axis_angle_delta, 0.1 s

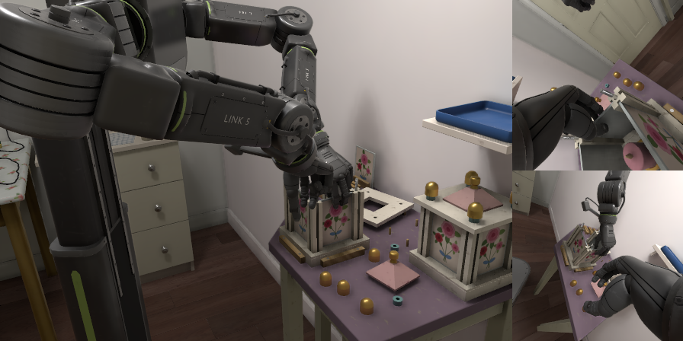R 367 -219 220, 0 0 -100, 43 90 0, 33, tips 13 16 105, 20 62 105, 5 62 105, -8 34 56, -17 33 50. L 442 -17 131, 21 9 -97, -49 87 -3, 8, tips 13 -28 105, 20 -48 106, 5 -49 105, -9 -35 50, -18 -34 46. Base. Camera 352 -877 555, -8 92 -37, 100 6 -6

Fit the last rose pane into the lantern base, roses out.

right position: 0.0 0.0 0.0; gripper: 3.3; thumb: 0.0 0.0 0.0; index: 0.0 0.0 0.0; middle: 0.0 0.0 0.0; ring: 0.0 0.0 0.0; little: 0.0 0.0 0.0
left position: 0.0 0.0 0.0; gripper: 1.4; thumb: 0.0 0.2 0.0; index: 0.0 -0.6 0.0; middle: 0.0 -0.4 0.0; ring: 0.0 0.0 0.2; little: 0.0 0.1 0.3
base: 0.0 0.0 0.0
